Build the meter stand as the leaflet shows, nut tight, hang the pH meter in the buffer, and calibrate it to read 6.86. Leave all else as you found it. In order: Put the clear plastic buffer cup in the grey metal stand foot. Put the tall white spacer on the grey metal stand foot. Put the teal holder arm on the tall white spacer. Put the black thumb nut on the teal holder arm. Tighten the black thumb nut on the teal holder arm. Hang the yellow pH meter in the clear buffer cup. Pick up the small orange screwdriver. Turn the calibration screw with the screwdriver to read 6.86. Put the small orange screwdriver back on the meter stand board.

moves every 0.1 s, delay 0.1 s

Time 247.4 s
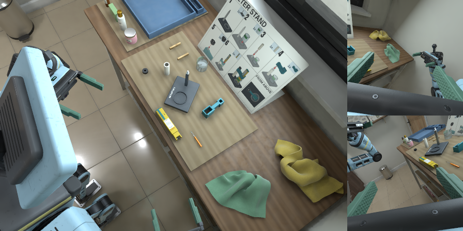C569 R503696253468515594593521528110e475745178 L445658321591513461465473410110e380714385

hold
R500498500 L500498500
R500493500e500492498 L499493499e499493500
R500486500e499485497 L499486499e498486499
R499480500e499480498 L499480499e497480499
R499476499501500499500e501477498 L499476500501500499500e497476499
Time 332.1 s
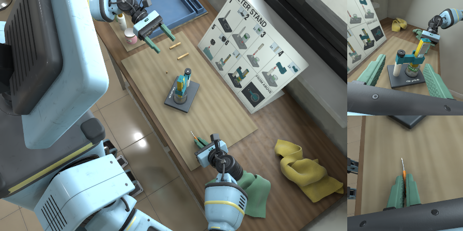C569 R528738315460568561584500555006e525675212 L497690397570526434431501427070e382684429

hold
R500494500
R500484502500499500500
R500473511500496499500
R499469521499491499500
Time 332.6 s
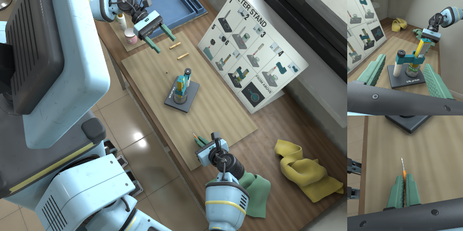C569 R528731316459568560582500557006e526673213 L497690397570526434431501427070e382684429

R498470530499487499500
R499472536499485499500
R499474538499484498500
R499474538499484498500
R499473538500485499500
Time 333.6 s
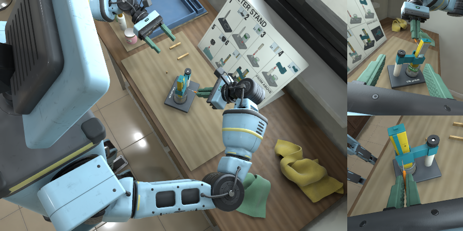C569 R527703353436570530542499591006e537672261 L497690397570526434431501427070e382684429

R500495507
hold
hold
hold
R498500501501500500500
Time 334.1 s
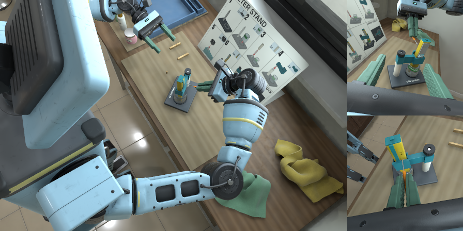C569 R527701356435570528538499592006e537670268 L497690397570526434431501427070e382684429

R496501502502500500500
R496501502
R497500502501500500500
R498500501
hold
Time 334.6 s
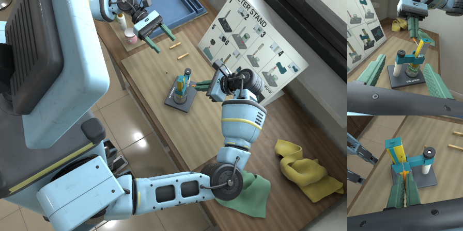C569 R525701357435570529538497592006e537671268 L497690397570526434431501427070e382684429

hold
R499500501
R498500501501500499500
R497501501
R498501501
R498500501
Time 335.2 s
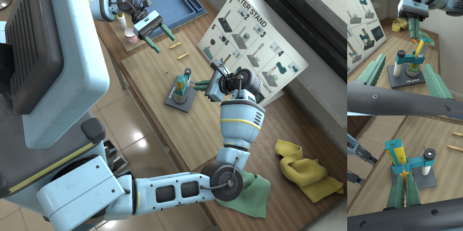C569 R524702357435570530538496592006e537671267 L497690397570526434431501427070e382684429

R497500501
hold
hold
hold
R500500500502500499500
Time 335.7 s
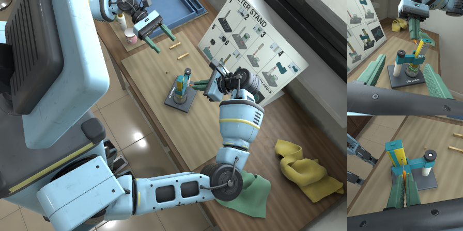C569 R523702357435570530538496592006e537671267 L497690397570526434431501427070e382684429

R500500500503500498500
R500499500504500498500
R500499500504500498500
R500500500504500498500
R500500500504500499500
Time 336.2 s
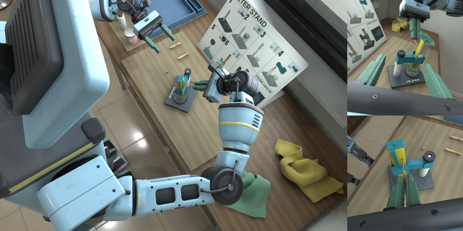C569 R523702357438570535538488592006e537672264 L497690397570526434431501427070e382684429

R500500500504500499500
R500500499504499498500
R500500499504499498500
R500500500504500499500e501499494
R500499500504500499500
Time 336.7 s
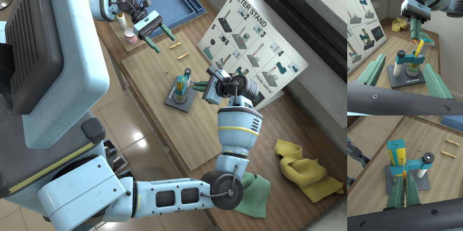C569 R523702357439569540536480591006e537673261 L497690397570526434431501427070e382684429

R500499500504500498500
R500500500504500498500
R500500500504500498500
R500500500504500498500
R500500500504500499500
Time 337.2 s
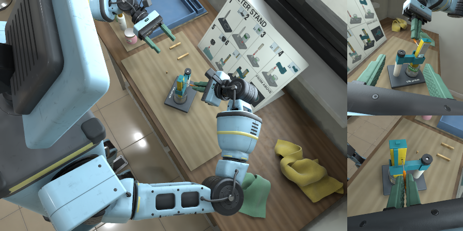C569 R523702357442568545535471589006e537674258 L497690397570526434431501427070e382684429

R500500500504500499500
R500500500504499498500
R500500500504499498500
R500500500504500499500
R500500500504500499500
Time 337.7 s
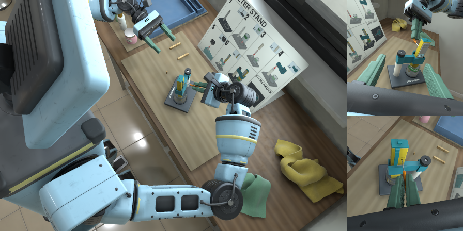C569 R523702357443566549534464587006e537675255 L497690397570526434431501427070e382684429

R500500500504500498500
R500500500504500498500
R500500499504500498500
R500500500504500499500
R499500500504500499500
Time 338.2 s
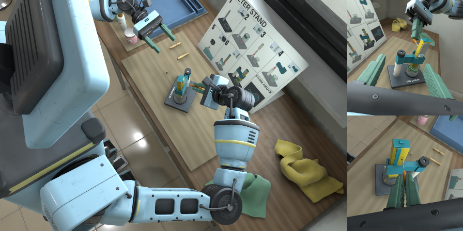C569 R523702357445564554532456584006e536677252 L497690397570526434431501427070e382684429

R499500500504499498500
R500500500504499498500
R500500500504500499500
R500500500504500499500
R500500499504500498500
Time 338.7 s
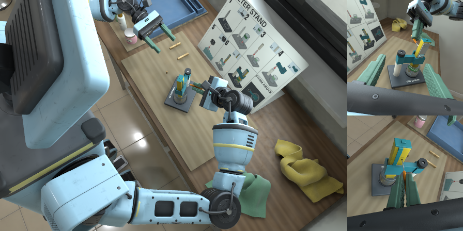C569 R523702357447561559530449580006e535678250 L497690397570526434431501427070e382684429

R500500500504500498500
R500500500504500499500
R500500500504500499500
R500500500504500498500
R500500500504500498500
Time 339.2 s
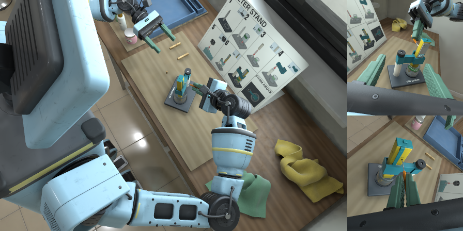C569 R523702357449558563528442576006e535680247 L497690397570526434431501427070e382684429

R500500500504499498500
R500500500504499498500
R500500500504500499500
R500500499504500499500
R500500500504500498500
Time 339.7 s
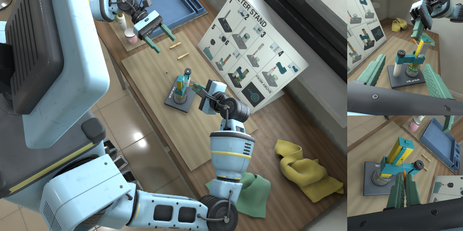C569 R523702357450554567526435572006e534682245 L497690397570526434431501427070e382684429

R500500500504500498500
R500500500504500499500
R500500500504500499500
R500500500504500498500
R500500500504500498500
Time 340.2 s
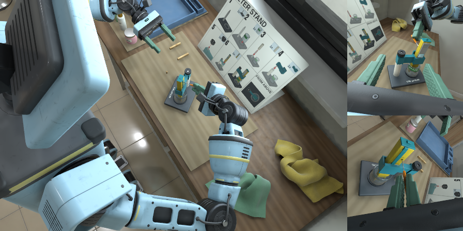C569 R523702357452551571523429566006e533683243 L497690397570526434431501427070e382684429

R500500500504499498500
R500500500504499498500
R500500500504500499500
R500500500504500499500
R500500500504500498500
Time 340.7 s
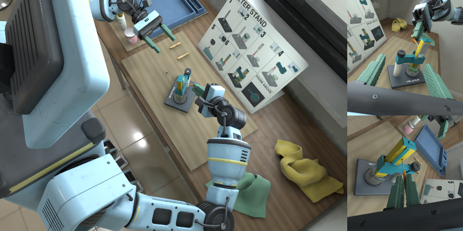C569 R523702357452547575521423561006e532685241 L497690397570526434431501427070e382684429

R500500500504500498500
hold
hold
hold
R500500500501500500500
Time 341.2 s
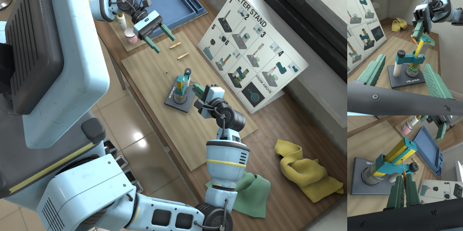C569 R523702357453545576519421558006e531686240 L497690397570526434431501427070e382684429

R500500500503500500500
R500500500503500499500
R499501499502500499500
R499501500502500500500
R500500500
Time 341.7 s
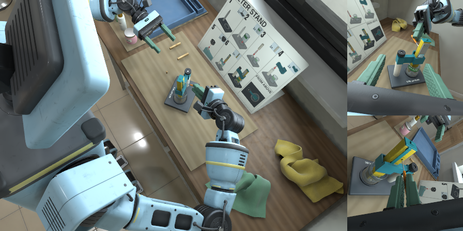C569 R522702357454542578518418555006e530687239 L497690397570526434431501427070e382684429

hold
hold
R500500500498500501500
R501500500496500502500
R503500499496500501500
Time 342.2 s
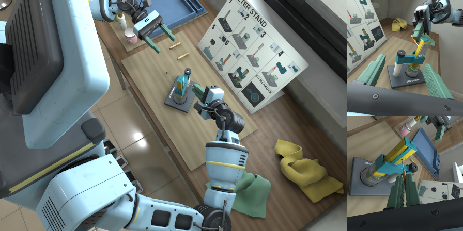C569 R523702357453543577520420557006e531687240 L497690397570526434431501427070e382684429

R504500498498500501500
R505500498499500501500
R506500498
hold
hold
